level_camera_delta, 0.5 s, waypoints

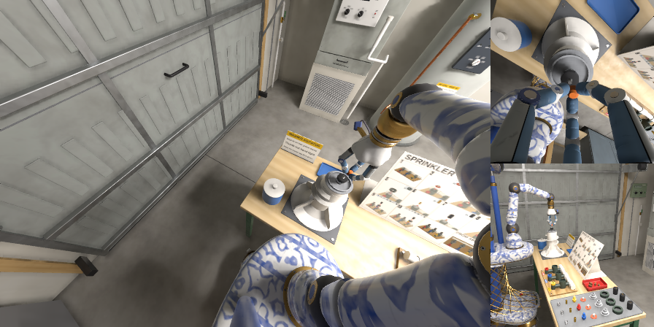R 342 451 281, 1 100 -1, 90 -1 -44, 12, tips 0 -13 146, 13 7 146, -12 7 146. Base. Camera 1483, 0 82 57, 100 0 0

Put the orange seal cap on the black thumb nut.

R495506502500499500488t500505497i493497497m506497497
